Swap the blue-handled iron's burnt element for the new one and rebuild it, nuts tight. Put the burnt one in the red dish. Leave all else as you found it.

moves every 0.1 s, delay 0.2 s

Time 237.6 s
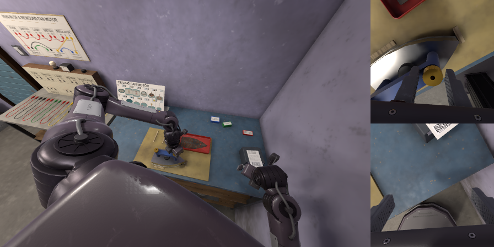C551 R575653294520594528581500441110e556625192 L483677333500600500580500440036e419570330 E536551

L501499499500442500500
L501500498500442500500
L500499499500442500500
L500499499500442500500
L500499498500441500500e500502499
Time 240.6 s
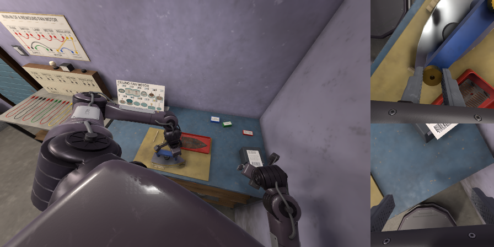C551 R575653294520594528581500441110e556625192 L483677333500600500483500599025e417574328 E536551

L500500499500559500500
L500500499500559500500
L500500499500559500500
L500500499500559500500e504495504
L500500499501559500500
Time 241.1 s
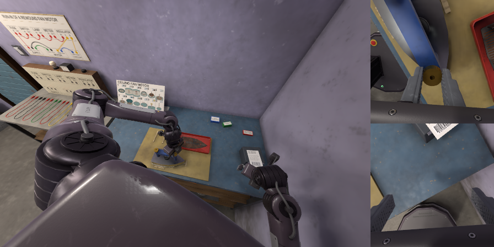C551 R575652294520594528581500441110e556625192 L483677333500600500581500559025e417572329 E536551

L500500499501559500500
L500500499500559500500
L500500499500559501500
L500500499501560500500
L500500499501560500500
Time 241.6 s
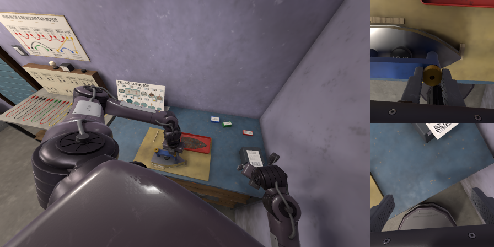C551 R575653294520594528581500441110e556625192 L483677333500600500589500454025e419570330 E536551

L500500499500560500500e505495504
L500500499500560501500
L500499499500560500500
L500499499500560500500
L500499499500557500500
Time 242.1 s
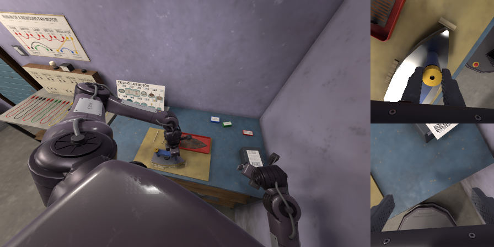C551 R575653294520594528581500441110e556625192 L483677333500600500499500400026e420568332 E536551

L500499499500535500500
L500499499501512500500
L501499498501504500500
hold
hold
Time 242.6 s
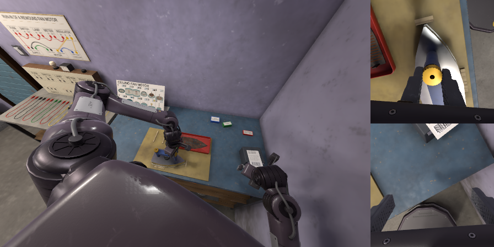C551 R575653294520594528581500441110e556625192 L482677333500600500449500414025e420567332 E536551

hold
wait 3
L501499498500523500500
L501499498500541500500e506495504
L501499498500530500500
L500499499500511500500
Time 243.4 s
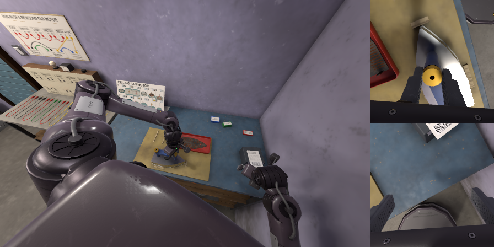C551 R575653294520594528581500441110e556625192 L483677333500600500425500434026e421566333 E536551

hold
L500499499500501500500
L500499499500501500519
hold
hold
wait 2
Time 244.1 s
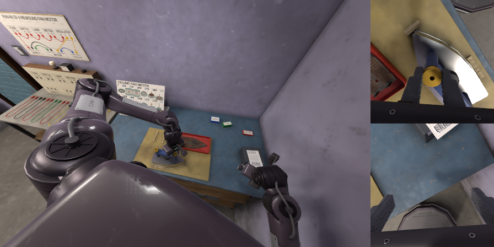C551 R575653294520594528581500441110e556625192 L483677333500600500419500441029e421565333 E536551

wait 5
L500500499
hold
L499499499
hold
L500499499
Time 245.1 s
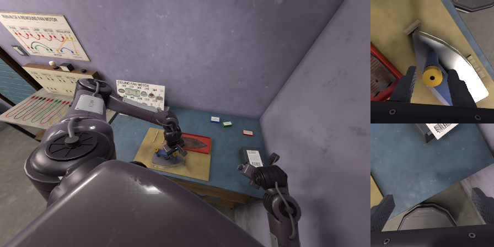C551 R575653294520594528581500441110e556625192 L483677333500600500419500442044e421565333 E536551

L501498499
L501488499
L500477498500499500536
L499467494500495500500
L498460490500489500500
L497458484500481500500
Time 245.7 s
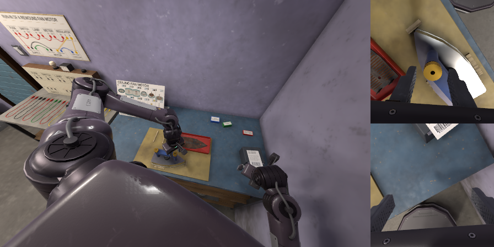C551 R575653294520594528581500441110e556625192 L482671332500600500420500440044e418562331 E536551

L496459480500474500500
L496462480500473501500
L497466481500475501500
L498474485500481500500
L498482489500487500500
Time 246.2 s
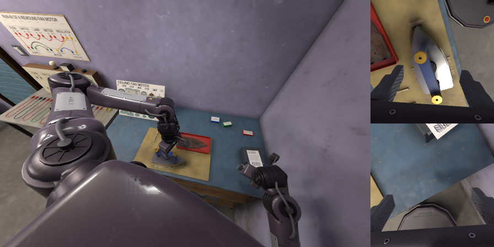C551 R575653294520594528581500441110e556625192 L481649324500600500450500413080e411556328 E536551

L499491494500493501500
L500497497
hold
hold
hold
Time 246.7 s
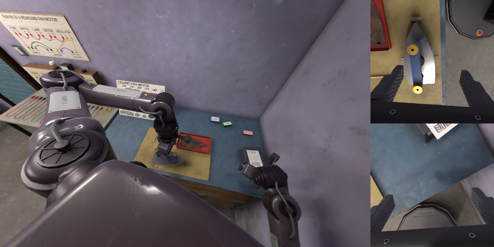C551 R575653294520594528581500441110e556625192 L480642321500600500465500406080e410555327 E536551

hold
hold
hold
hold
hold
